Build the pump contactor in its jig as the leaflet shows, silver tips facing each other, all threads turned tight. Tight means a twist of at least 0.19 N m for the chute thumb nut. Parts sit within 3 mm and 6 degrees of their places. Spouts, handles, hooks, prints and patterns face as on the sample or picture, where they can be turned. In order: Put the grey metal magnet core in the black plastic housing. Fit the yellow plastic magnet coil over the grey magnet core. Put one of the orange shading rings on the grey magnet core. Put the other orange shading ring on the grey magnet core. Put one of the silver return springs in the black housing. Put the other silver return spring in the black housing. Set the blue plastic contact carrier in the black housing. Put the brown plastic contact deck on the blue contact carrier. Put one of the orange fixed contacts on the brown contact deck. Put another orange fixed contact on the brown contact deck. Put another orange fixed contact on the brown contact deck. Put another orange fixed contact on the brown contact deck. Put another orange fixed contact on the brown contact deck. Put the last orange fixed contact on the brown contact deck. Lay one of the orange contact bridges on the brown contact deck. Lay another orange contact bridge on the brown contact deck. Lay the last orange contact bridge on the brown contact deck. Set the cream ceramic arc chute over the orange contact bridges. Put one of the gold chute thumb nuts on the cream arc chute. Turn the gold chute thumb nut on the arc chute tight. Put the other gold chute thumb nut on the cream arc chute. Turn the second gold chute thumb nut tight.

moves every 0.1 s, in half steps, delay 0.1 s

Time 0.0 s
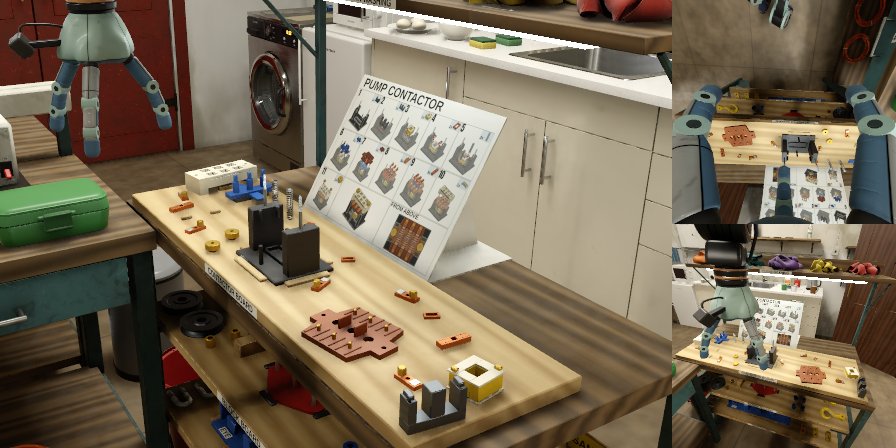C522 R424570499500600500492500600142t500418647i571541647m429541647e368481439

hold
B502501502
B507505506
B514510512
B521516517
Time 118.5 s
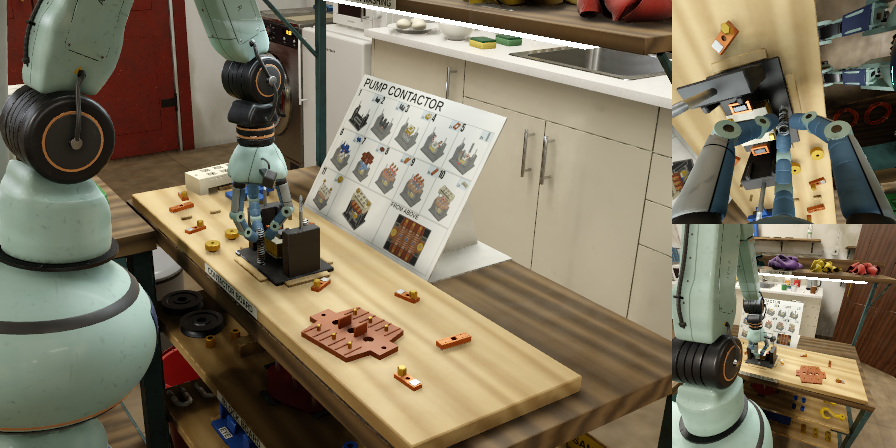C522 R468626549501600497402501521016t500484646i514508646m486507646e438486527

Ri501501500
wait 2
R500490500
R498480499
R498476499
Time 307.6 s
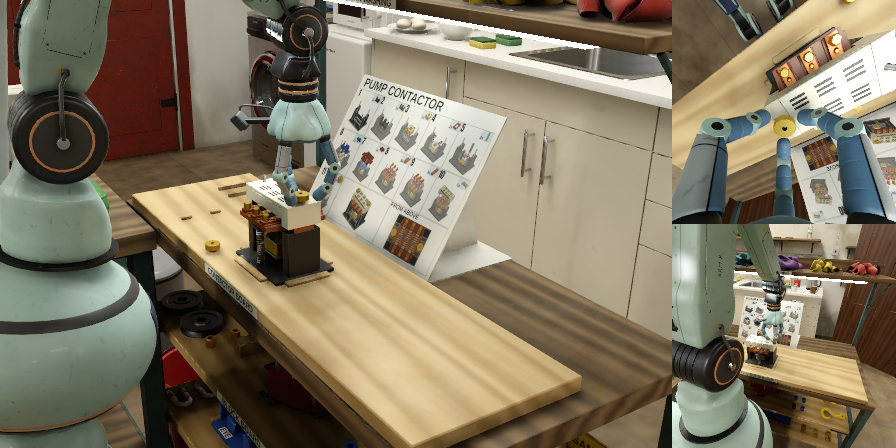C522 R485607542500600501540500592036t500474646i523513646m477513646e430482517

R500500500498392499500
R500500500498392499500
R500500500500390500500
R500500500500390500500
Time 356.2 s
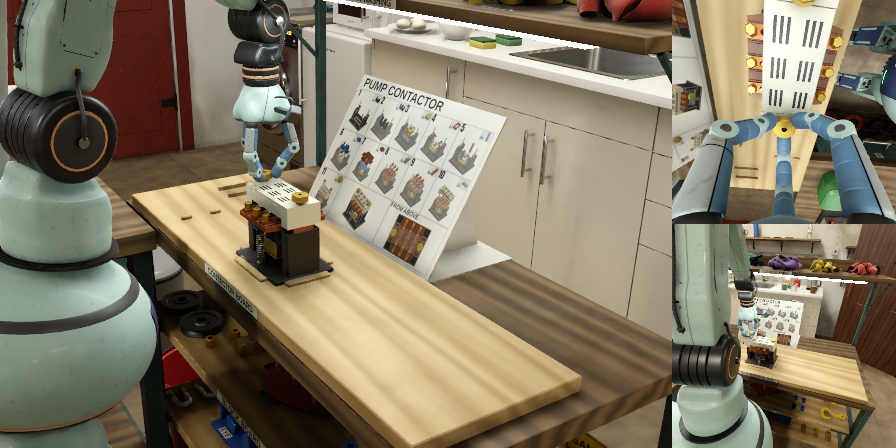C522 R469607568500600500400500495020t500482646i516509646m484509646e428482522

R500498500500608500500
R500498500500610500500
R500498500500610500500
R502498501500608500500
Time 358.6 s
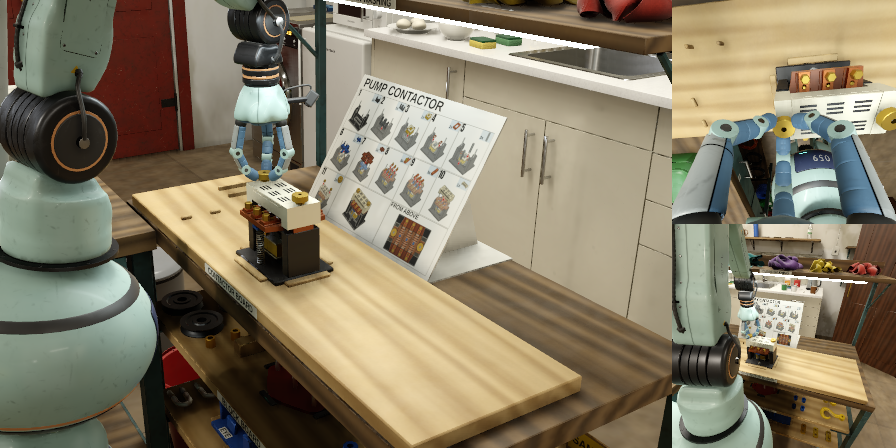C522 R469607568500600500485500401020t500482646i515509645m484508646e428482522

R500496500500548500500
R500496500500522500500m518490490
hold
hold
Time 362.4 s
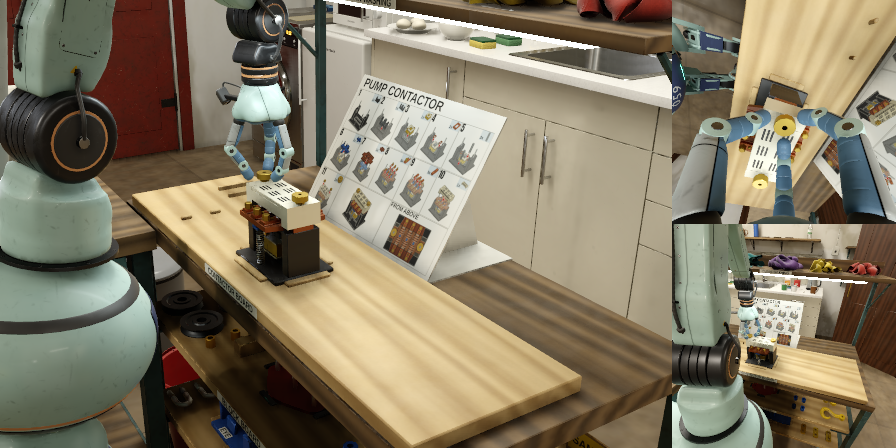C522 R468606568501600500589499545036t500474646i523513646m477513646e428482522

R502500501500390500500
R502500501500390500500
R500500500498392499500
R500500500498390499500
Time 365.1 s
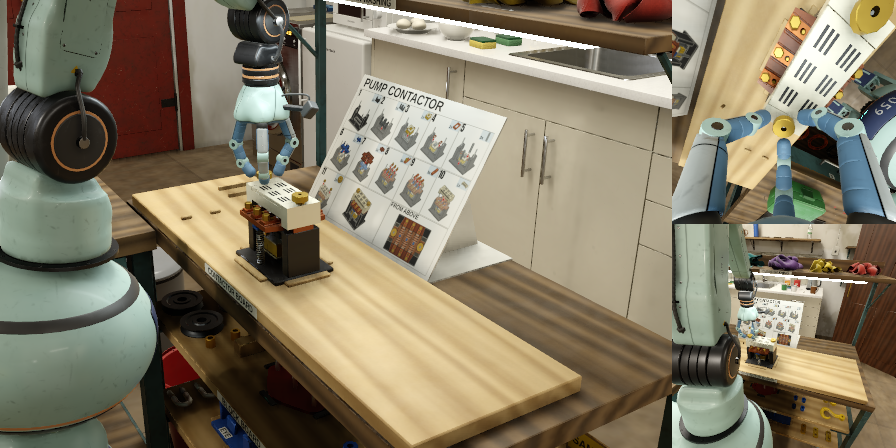C522 R468607568500600500417500444036t500474646i523513646m477513646e428482522

Rt500511500i490494500m510494500
Rt500502498i497498498m504498498
Rt500508495i490494493m511494493
Rt500513492i483490488m517490488
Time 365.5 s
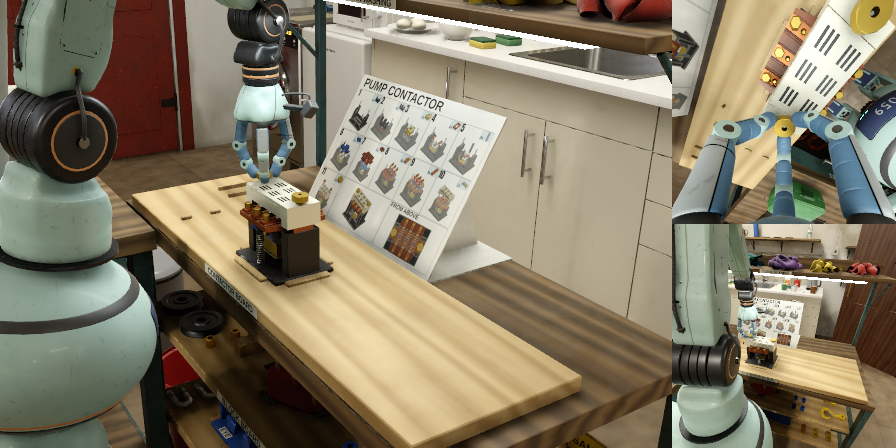C522 R469607568500600500417500444022t500481648i516509648m483510648e428482522

Rt500509495i489494493m511494493
hold
hold
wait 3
R500498500500512500500
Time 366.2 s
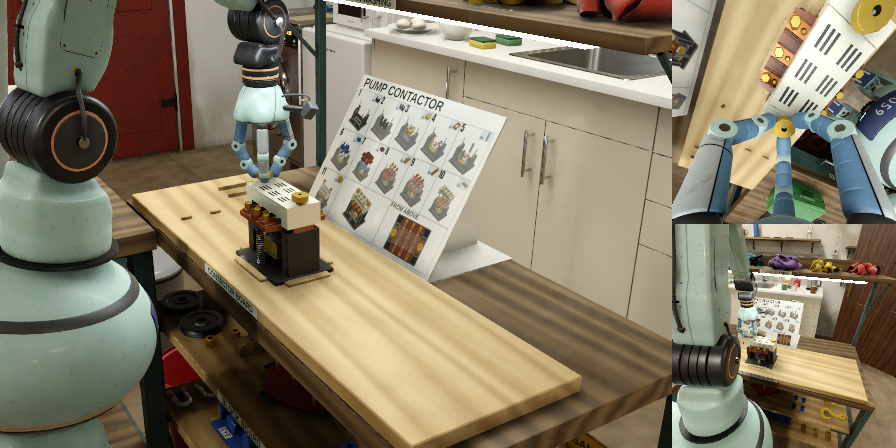C522 R468607568500600500417500444021t500481646i516509645m484509646e428483522

R500498500500534500500
R500498500500562500500
R500498500500588500500
R498498499500604500500
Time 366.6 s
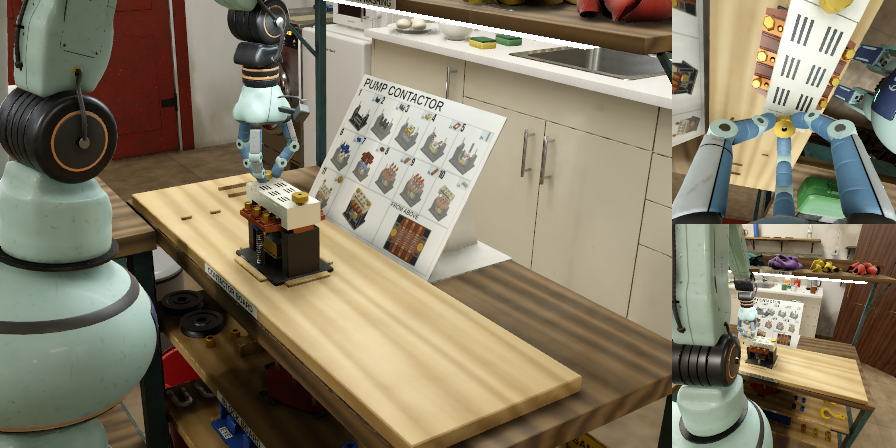C522 R468607568500600500403500475021t500481646i516509646m484509646e428483523

R498498499500608500500t500510496i487493494m512492494
R500498500502608501500t500512494i486492492m513491492
R500498500502610501500t500513494i484491491m515490491
R498498499500610500500m515491491
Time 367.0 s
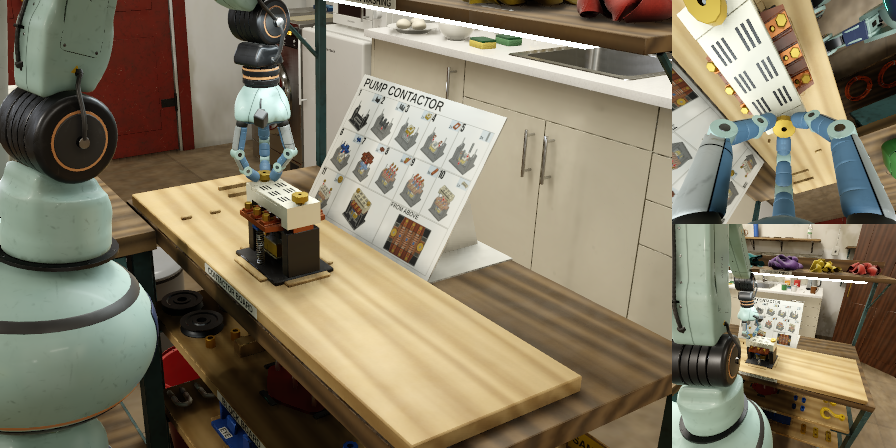C522 R468607568500600500415500553020t500482646i516508646m484509645e428483523

R498498499500608500500
R498498499500610500500
R500496500500610500500
R500498500500610500500
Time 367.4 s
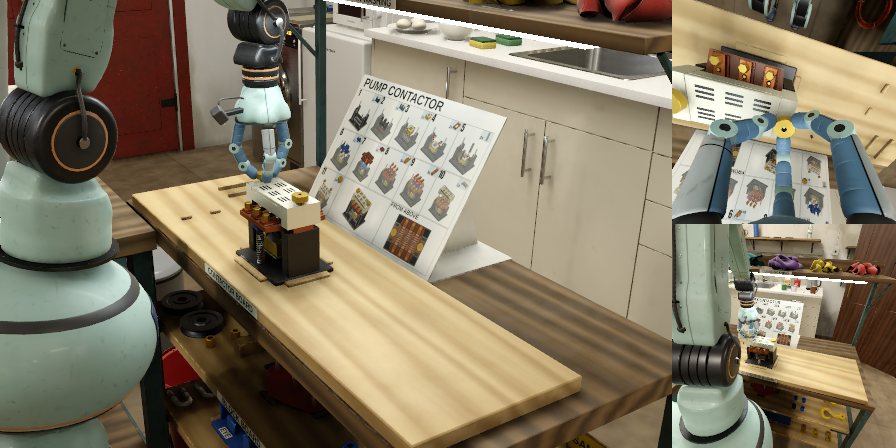C522 R468607568500600500481500598020t500482646i516509645m484509645e428483522

R498498499500608500500
R498496499502610501500
R500498500502610501500
R500498500500610500500
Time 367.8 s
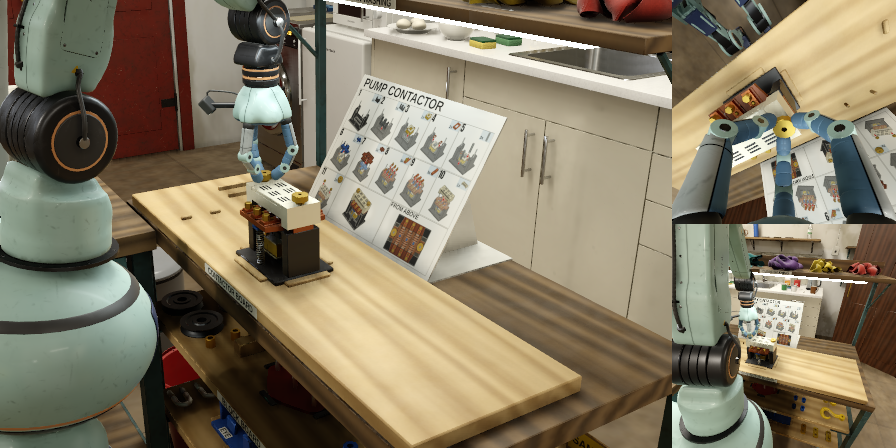C522 R468607568500600500559500581020t500482645i516509645m484509645e428483522

R500496500500608500500
R500496500501610498500
R500498500501610498500
R500496500500610500500
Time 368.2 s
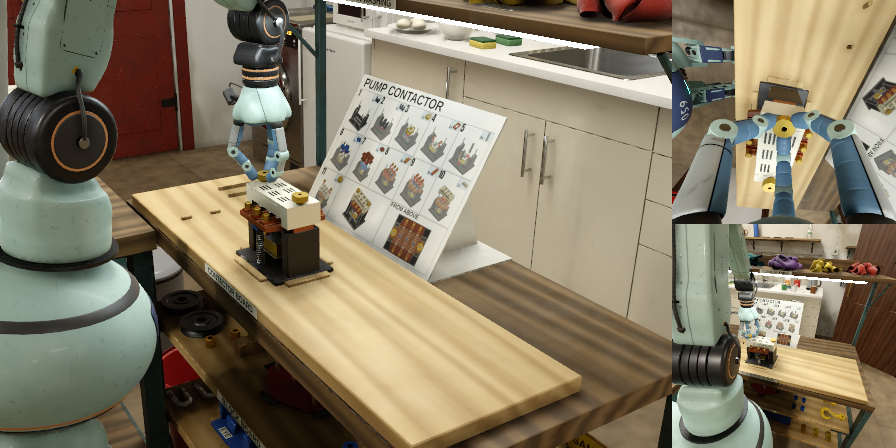C522 R468607568500600500599500512020t500482646i516508645m484509645e428483522

R500496500500610500500
R500498500500610500500
R500496500502610501500
R500496500502610501500
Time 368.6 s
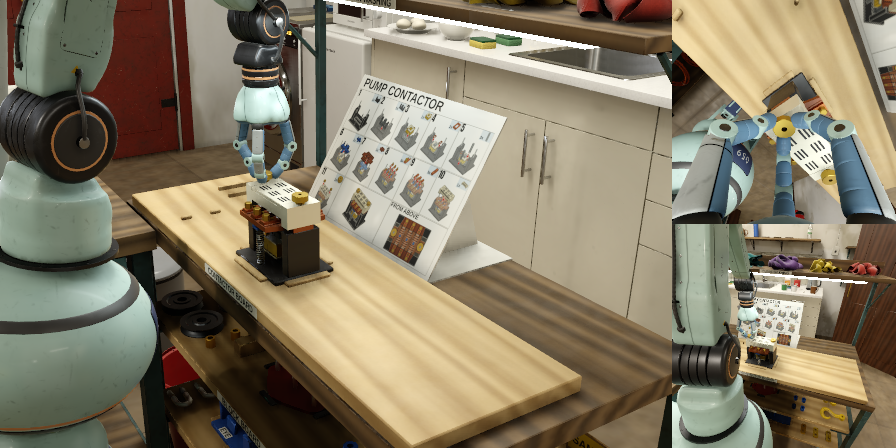C522 R468607568500600500576500435020t500482646i516508646m484509645e428483523

R500496500500610500500
R500496500498610499500
R500496500500608500500
R500496500501598498500
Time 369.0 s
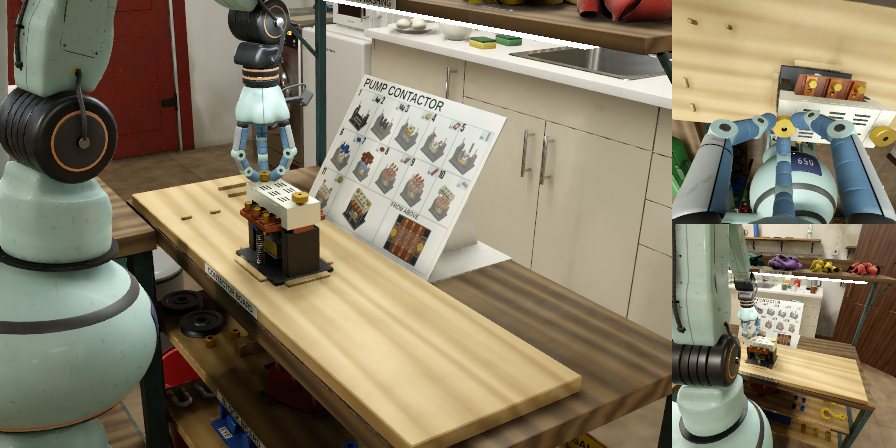C522 R468607568500600499505499400020t500482646i516508646m484509645e428483523

R500496500500576500500
R500496500500548500500
R500496500500520500500t500511495i487492493m512492493
Rt500508496i490494494m509494495
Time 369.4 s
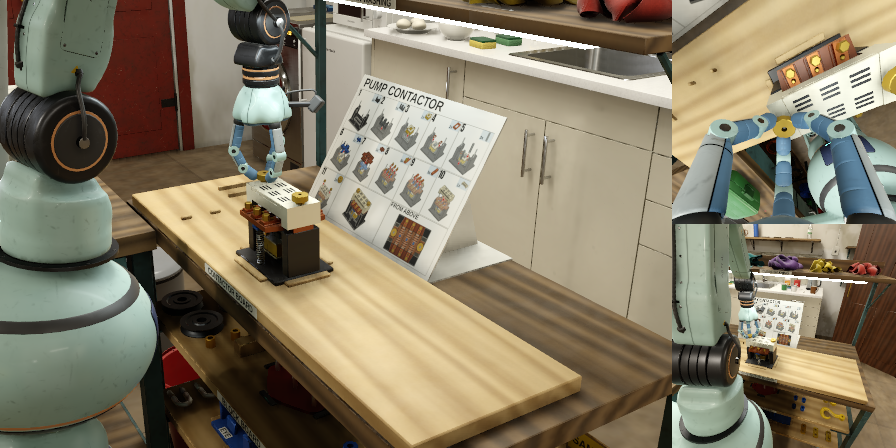C522 R468607568500600500457500410020t500482646i516509646m484509645e428483523

R500496500500500500500
hold
Rt500504498i494497497m505497497
Rt500501500i500500501m501500500
Rt500498500i502501500m498501500
Rt500496500i503502500m497502500
Rt500495500i504502500m496502500
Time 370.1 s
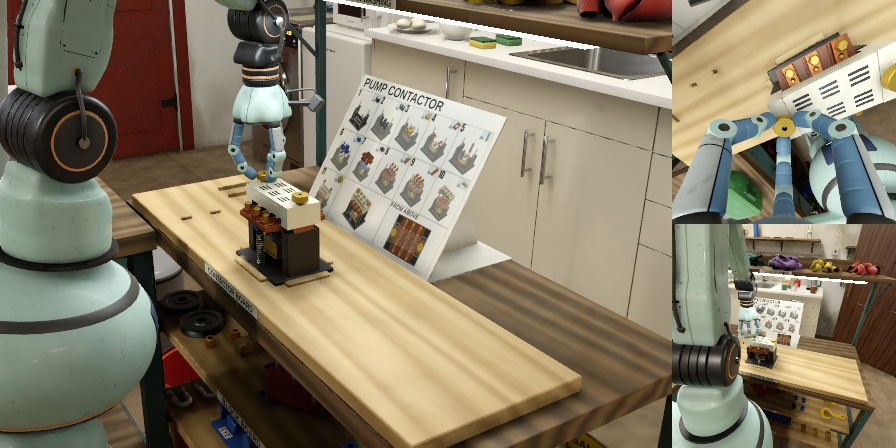C522 R468607568500600500457500410025t500480646i518510646m482510646e428483522

Rt500497500i503502500
Rt500497500i503502500m497502500
hold
Rm498501500
Rt500499501m499501501
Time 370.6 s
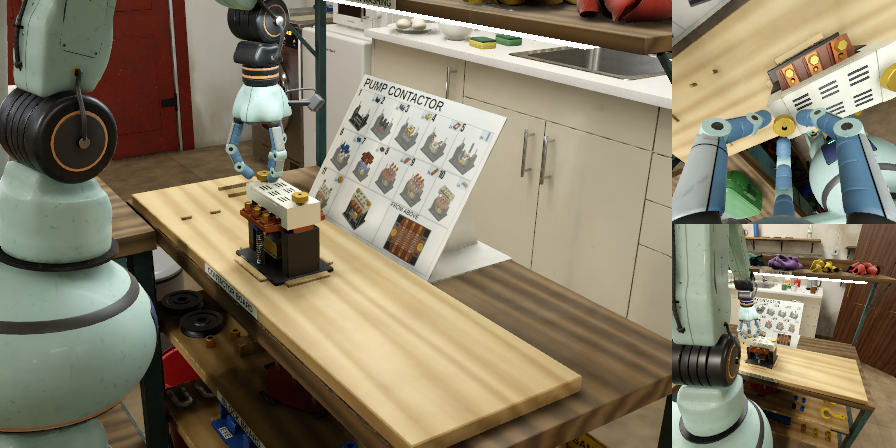C522 R468607568500600500457500410035t500475646i522512646m478512646e428482522

hold
R501502498
R501502498500488500500
R501500498500466500500
R500500500500440500500
R500500500500412500500
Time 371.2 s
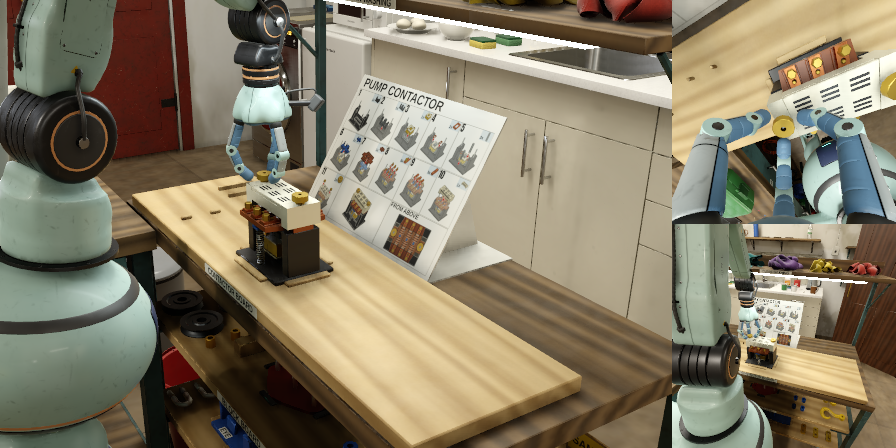C522 R469607568500600500468500405036t500474647i522512646m477513647e428483522

R500500500500396500500
R500500500500392500500
R500500500500390500500
R500500500498390499500
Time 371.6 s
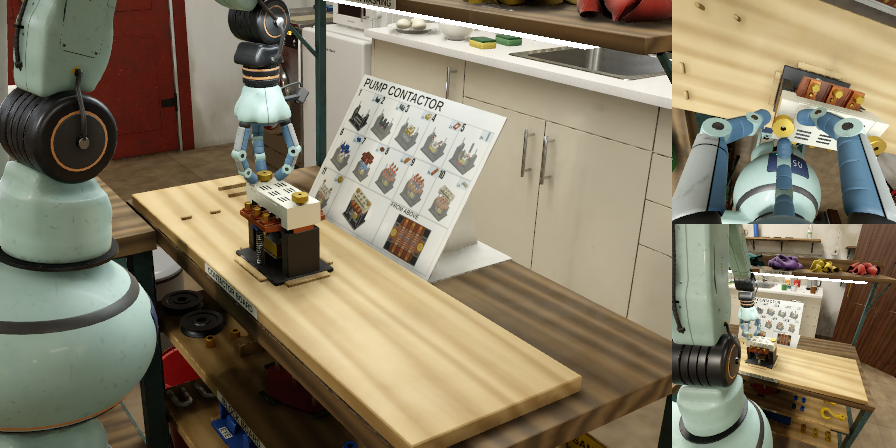C522 R468607568500600500539500408036t500474647i522512646m477513647e428483522

R500500500500392500500
R500500500500392500500
R500500500500392500500
R500500500500390500500
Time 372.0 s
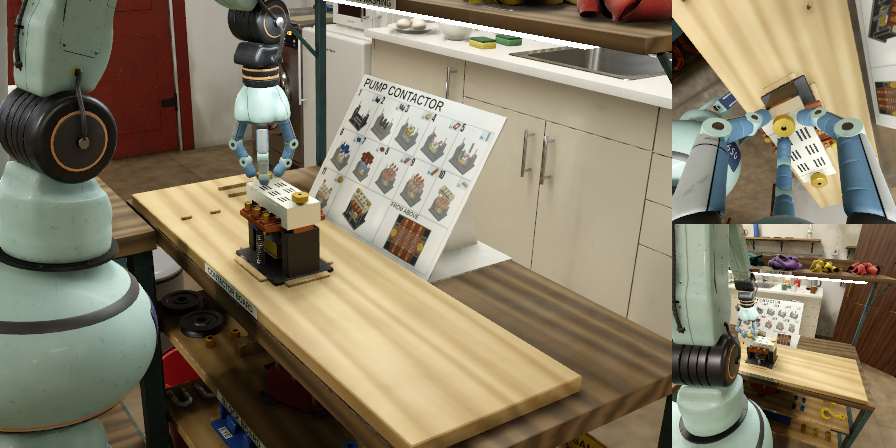C522 R469607568500600500594500466036t500474647i522512646m477513647e428483522

R500500500500390500500
R500500500500390500500
R500500500498390499500
R500500500498390499500
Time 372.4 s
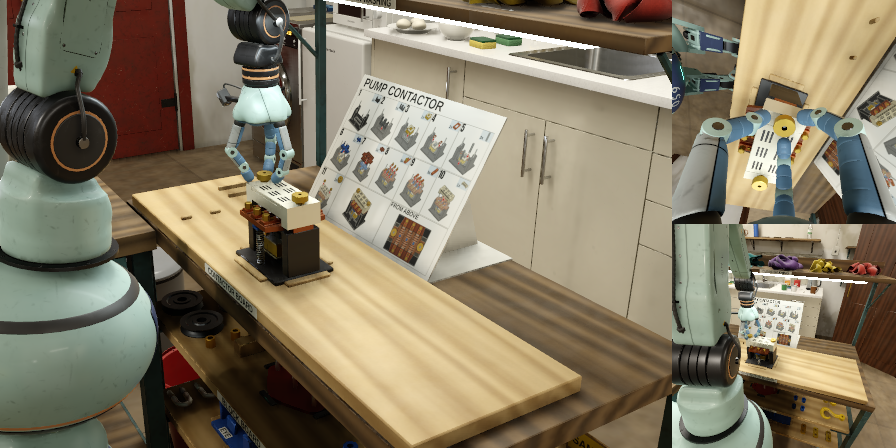C522 R468607568500600500589500545036t500474647i522512646m477513647e428482522

R500500500500390500500
R500500500500392500500
R500500500500390500500
R500500500498390499500
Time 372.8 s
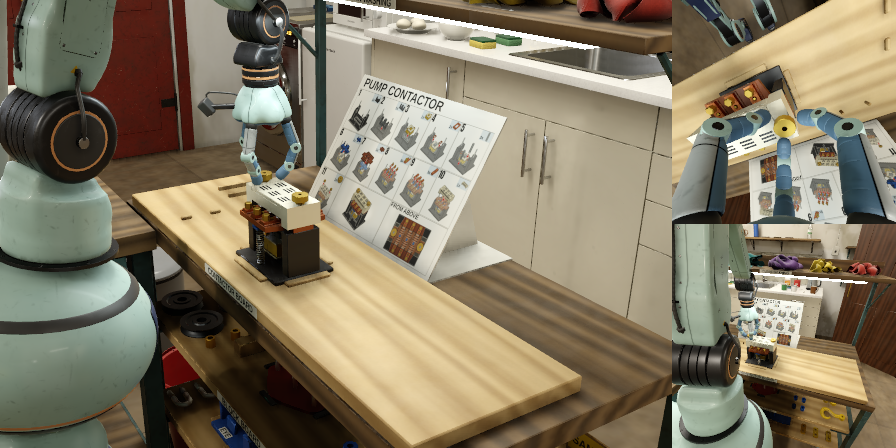C522 R468607568500600500528500596036t500474647i522512646m477513647e428482522

R500500500498392499500
R500500500500390500500
R500498500500390500500
R500498500498390499500
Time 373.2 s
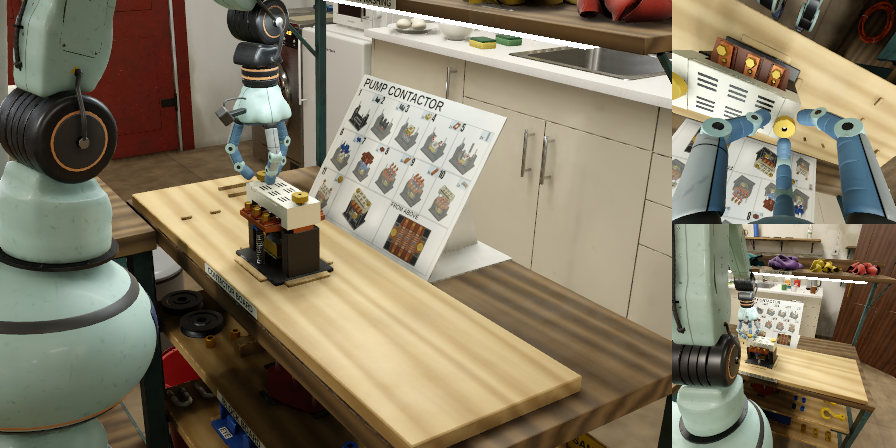C522 R468607568500600500448500586036t500474647i522512646m477513647e428482522

R500500500498392499500
R500502500500392500500
R500500500500390500500
R500500500498390499500
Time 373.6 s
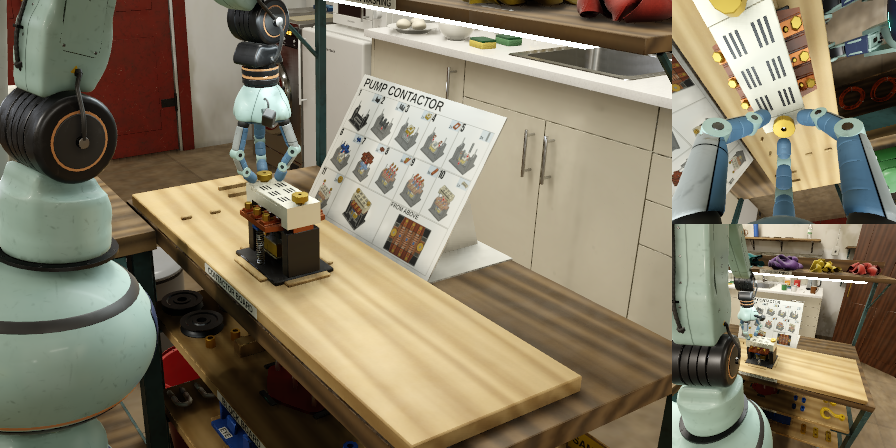C522 R468607568500600500402500520036t500474647i522512646m477513647e428482522

R500500500498404499500
R500500500500426500500
R500500500500454500500
R500500500500480500500
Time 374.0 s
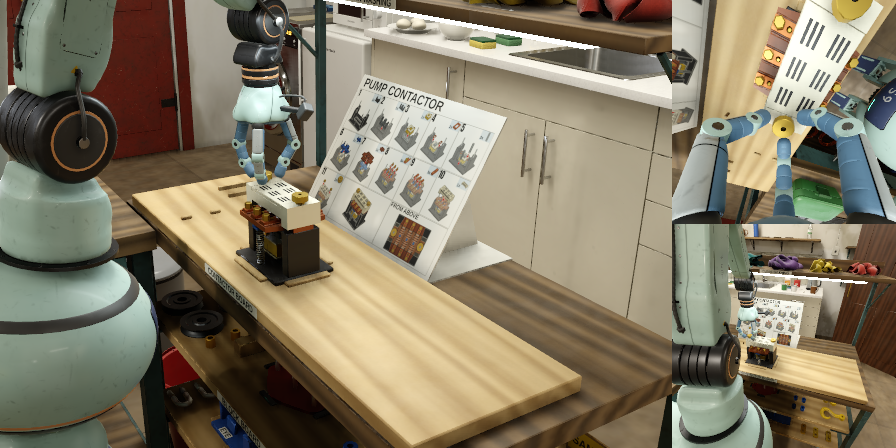C522 R468607568500600500413500451036t500474647i522512646m477513647e428482522

hold
hold
hold
hold
R500500500500502500500t500506500i496498501m505497500
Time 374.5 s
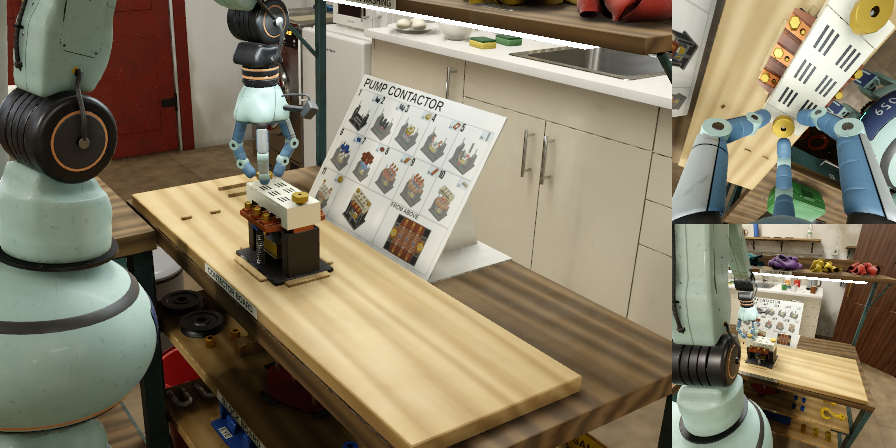C522 R468607568500600500417500444036t500474647i522512646m477513647e428482522

R501500503500506500500
R501500503500506500500t500506500m505497500
R500500500500506500500t500506500i495497500m505497500
Rt500506500i494497500m505497500
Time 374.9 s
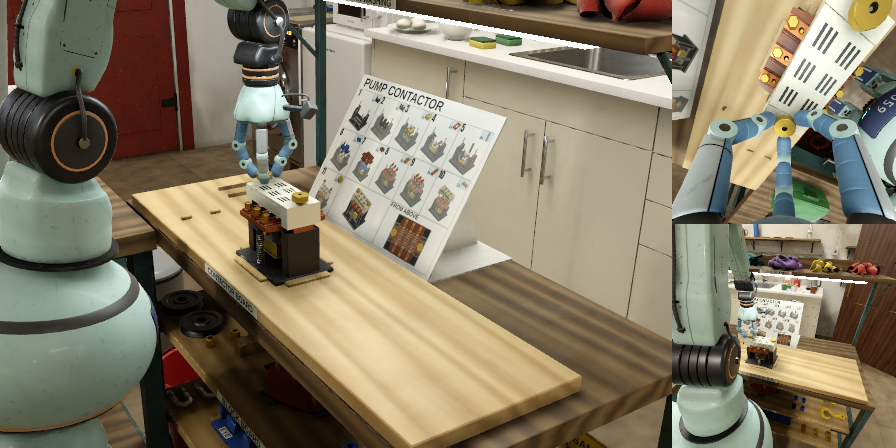C522 R469607568500600500415500447026t500480647i519511647m482510647e428483523

Rt500501499m501500499
Rt500506497i492496496m508495496
R500500500500504500500t500516492i481489488m520488488
R500500500500522500500t500520490i477487485m525486485
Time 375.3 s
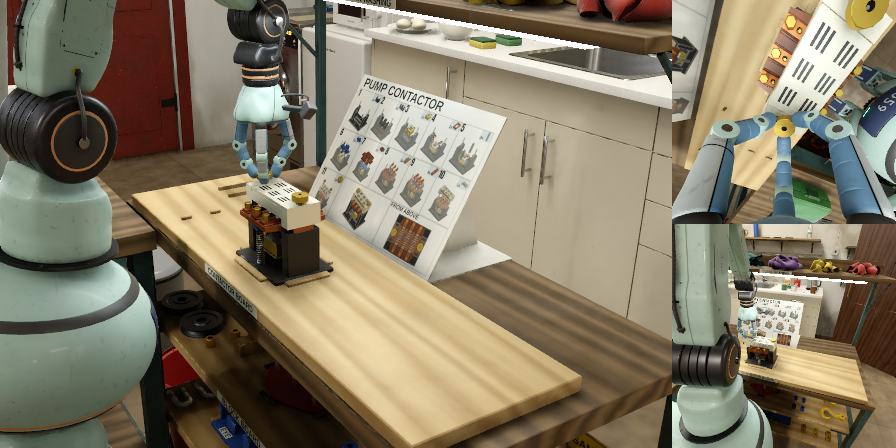C522 R468607568500600500415500448022t500482647i516509647m483510647e428483522

R500500500500544500500m524487485
R500500500500572500500
R500498500500594500500m522486486
R501498498502604501500t500519489i476487484m523485484
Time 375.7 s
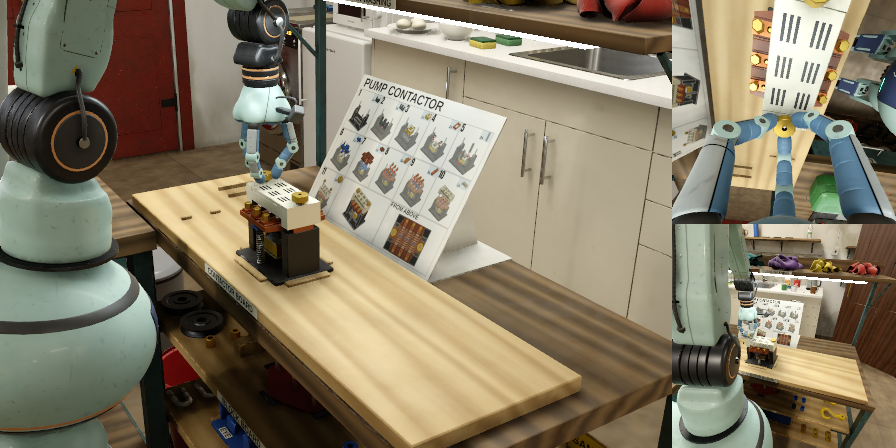C522 R468607568500600500401500487020t500483647i516509647m484510647e428483523

R500500500502604501500t500522488i474485482m526484482
R500498500500604500500t500524486i471484479m529482479
R500498500500606500500t500525485i470483477m530482477
R498498499500606500500
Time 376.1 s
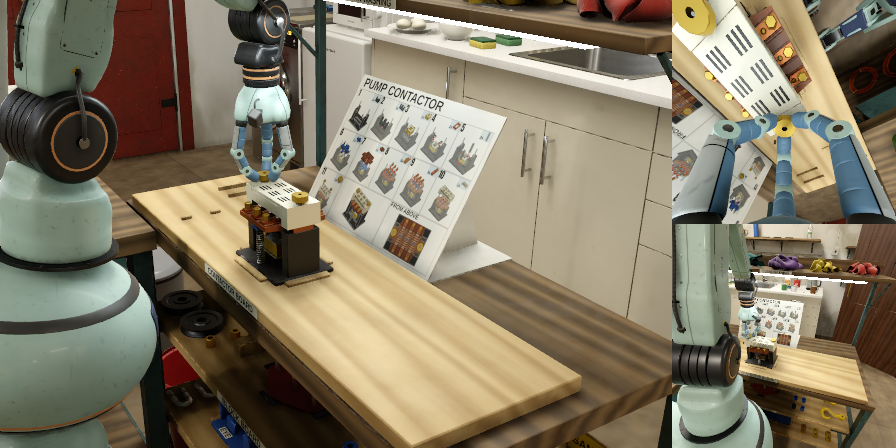C522 R469607568500600500420500561019t500483646i516509647m484509646e428483523

R498498499500606500500m530483478
R500498500500604500500
R500498500500606500500
R499498502500606500500
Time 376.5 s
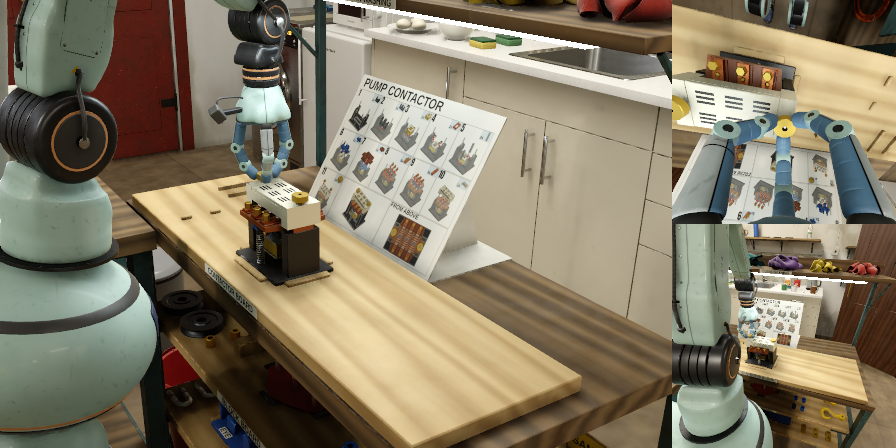C522 R469607568500600499487501599019t500484646i516509647m484508646e428483523

R499498502502604501500
R499498502503606499500
R499498502501602498500
R499498502500584500500
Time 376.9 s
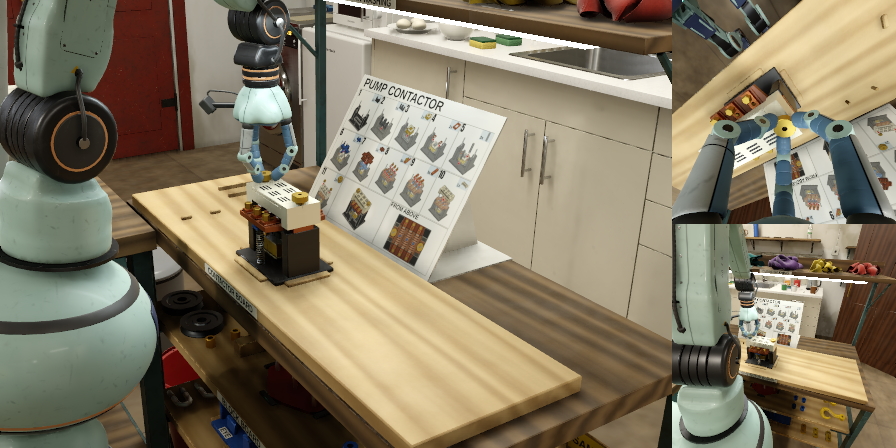C522 R468607568500600500561500579019t500483646i516508647m484508646e428483522

R501498503500560500500
R501498503500532500500
R501498503500512500500
hold
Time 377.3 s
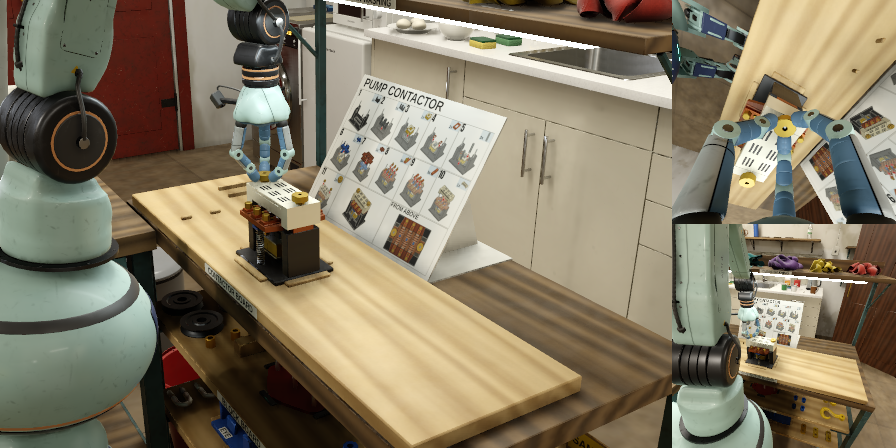C522 R468607568500600499586500551019t500484646i517508647m485509646e428483523

hold
R500498500500532500500
R500498500501566498500
R500498500501580498500t500524486i468485477m527481479
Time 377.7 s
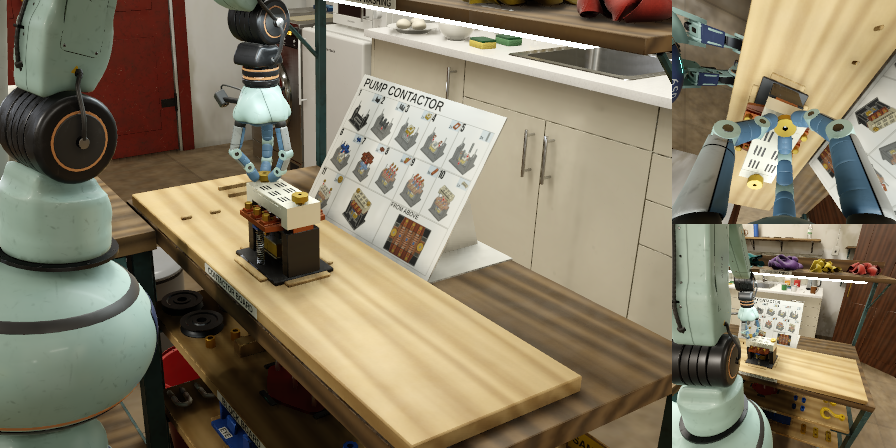C522 R468607568500600499594500535019t500484646i518507647m486510646e428483523

R500498500502576501500t500522488i469487480m524482482
R500498500502548501500t500524486i466486476m526480479
R500498500500518500500i466487476m525480479
hold
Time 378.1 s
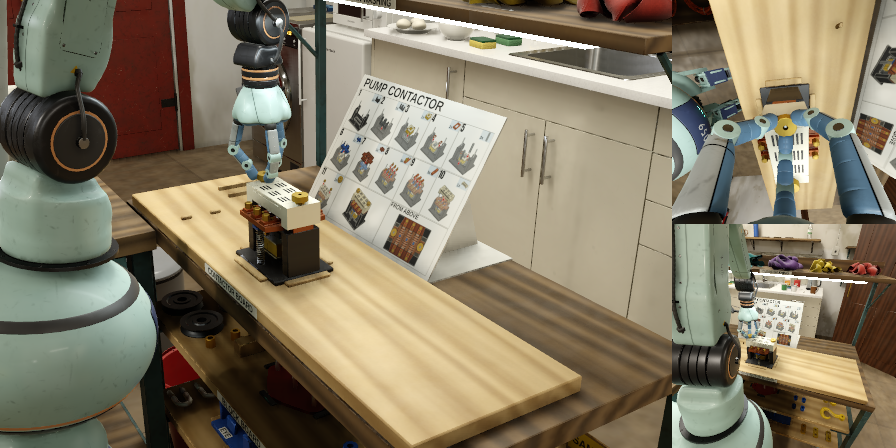C522 R468607568500600500600500493019t500484646i518507647m487510646e428482522

Ri465487476m525480480
hold
hold
R503496499
Ri465488476m524480480
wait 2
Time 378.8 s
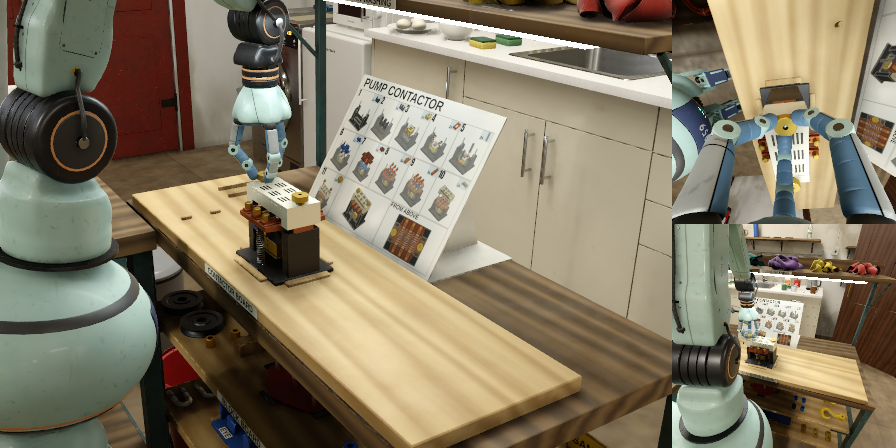C522 R468607568500600500600500492019t500483646i518507647m487508646e428483522

R500496500500532500500
R500496500500564500500
R500496500500576500500t501524486i464489476
R500496500500572500500
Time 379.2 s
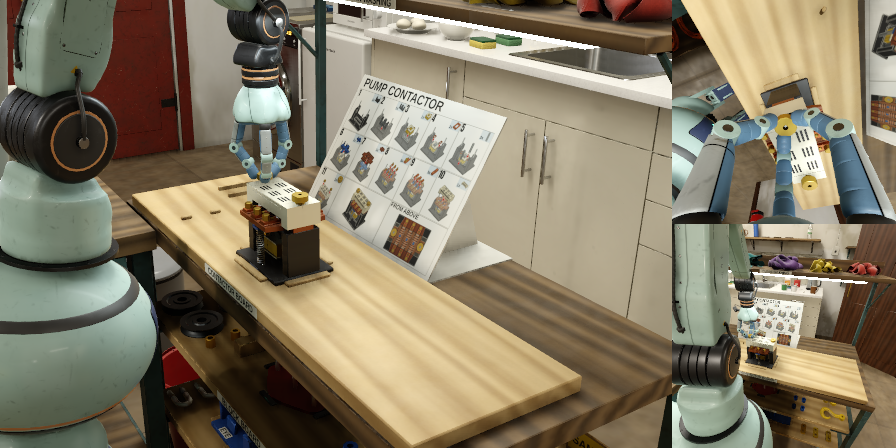C522 R468607568500600500593500463018t500484646i518507647m486508646e428482522

R500496500500548500500
R501496498
hold
Rt501524486i463490475m523481482
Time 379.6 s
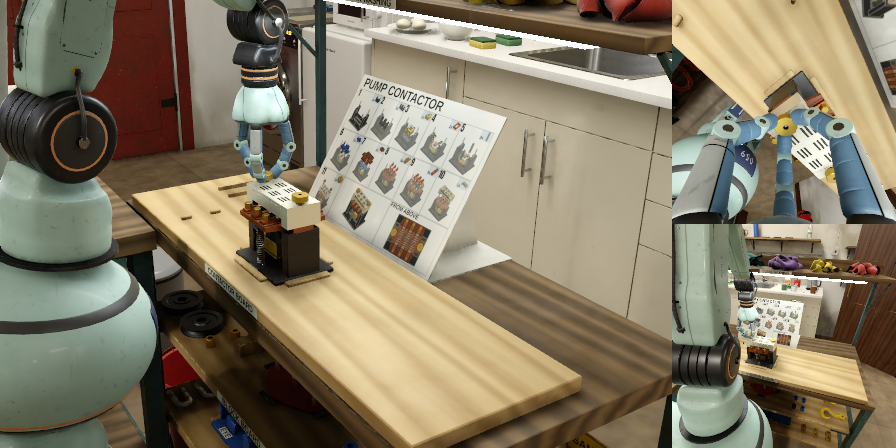C522 R468607568500600500580500440018t500484646i519506647m487508645e428482522

R501496498500506500500
R501496498500524500500
R500496500500538500500t501524486i462491475
R500496500500530500500t501524486m522480482
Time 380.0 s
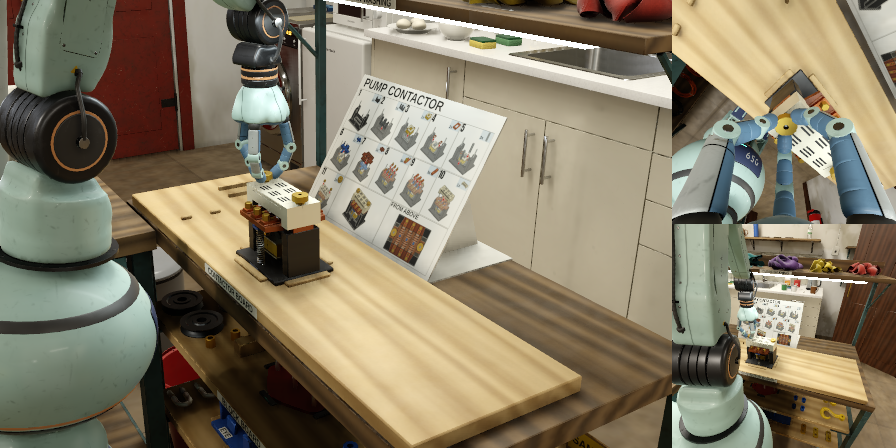C522 R468607568500600500573500432018t500484646i520506647m488508645e428482522

R501496498t502524486i461492474
Rt502524486m521479482
Rt502524486i460493474
Rt501518490i468491480m517484487
Rt500506498i489497496m506494497
Rt500499500i501500500m499501500
